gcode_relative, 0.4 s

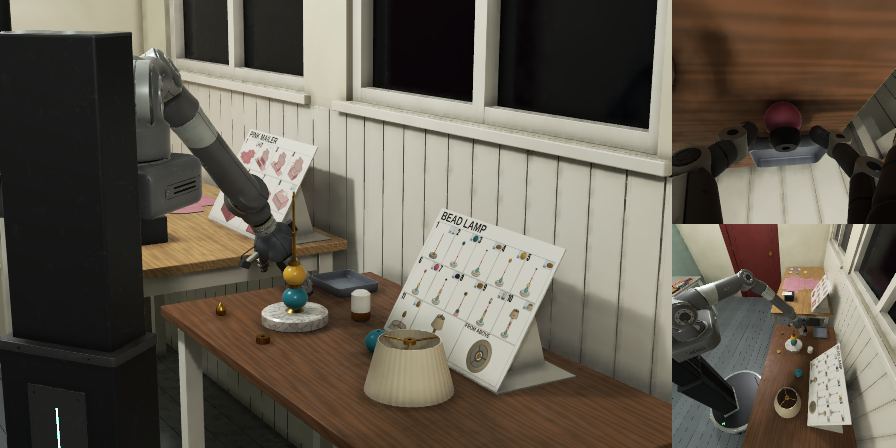R 807 37 46, 49 -24 -84, 59 80 11, 59, tips 0 -42 176, 30 125 157, 0 40 178, -30 125 157. Base. Camera -1378 -1000 749, 90 38 -23, 39 -92 0

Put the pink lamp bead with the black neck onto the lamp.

G91 G1 X0.5 Y0.3 Z-14.5 A0.0 B0.0 C0.0 S42.0
M100 (thumb) 0.0 11.8 -0.6
M100 (middle) 0.0 -12.2 -0.1
